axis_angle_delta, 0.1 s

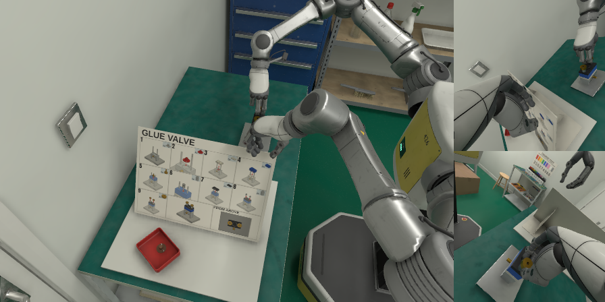R 608 -164 159, 0 -1 -100, -13 99 -1, 16, tips 16 33 134, 26 66 135, 7 65 135, -11 46 61. L 550 170 318, 0 0 -100, -95 30 0, 24, tips 15 -30 134, 25 -71 135, 6 -71 135, -11 -72 131. Base. Camera 537 729 963, 13 -63 -77, -97 -23 2

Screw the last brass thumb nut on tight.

right position: -0.1 0.1 0.0; rotation: 0.16 -0.07 -0.99 6.3; gripper: 0.2; thumb: 0.0 1.9 -0.6; index: -0.2 -0.9 -0.3; middle: -0.1 -0.7 -0.4; ring: 0.0 0.0 0.0
left position: 0.0 0.0 0.0; gripper: 2.4; thumb: 0.0 0.0 0.0; index: 0.0 0.0 0.0; ring: 0.0 0.1 0.0
base: 0.0 0.0 0.0
